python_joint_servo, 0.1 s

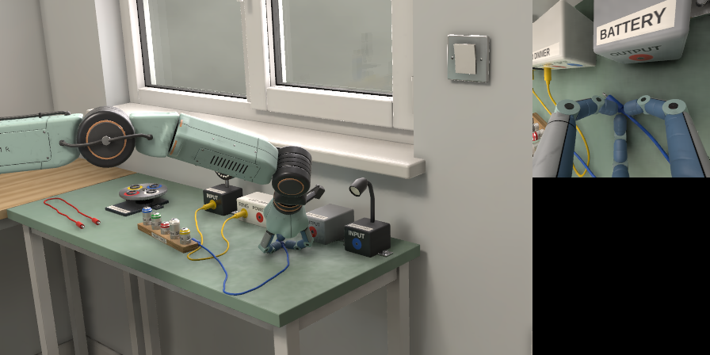R joints 27 73 32 -137 -72 -106, 665 -195 7, 28 53 -80, -36 -72 -60, 11, tips 0 -14 133, 12 6 133, -12 5 132. Torso joints 248. Base. Camera -294 -1435 601, 58 77 -27, 79 -61 -6
arm.servo_j([0.477, 1.280, 0.552, -2.387, -1.264, -1.854])
arm.gripper.move(0.011)
arm.move_thumb(0.000, -0.014, 0.133)
arm.move_index(0.012, 0.006, 0.133)
arm.move_middle(-0.012, 0.005, 0.132)
torso.move(0.248)
base.move(0.000, 0.000, 0.000)

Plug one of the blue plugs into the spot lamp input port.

arm.servo_j([0.477, 1.287, 0.544, -2.386, -1.264, -1.853])
arm.gripper.move(0.004)
arm.move_thumb(0.000, -0.012, 0.133)
arm.move_index(0.008, 0.004, 0.133)
arm.move_middle(-0.007, 0.004, 0.132)
